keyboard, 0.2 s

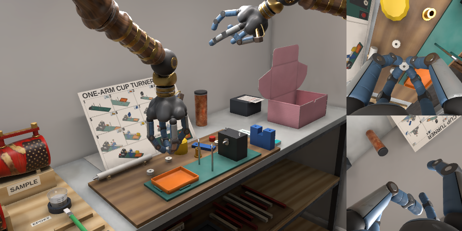R 195 126 1224, -66 58 47, -47 -82 33, 18, tips 0 34 121, 71 16 184, 0 72 179, -77 0 179. L -37 427 943, 0 100 0, 94 0 34, 19, tips 0 19 178, 19 0 177, 0 -19 178, -19 0 178. Base. Camera 515, -2 32 95, 100 5 0

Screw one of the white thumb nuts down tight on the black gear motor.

R> x1 L> d34 r38 w3 e4 x15 thumb 0 1 0 index 1 0 0 middle -1 -1 1 ring -1 0 1
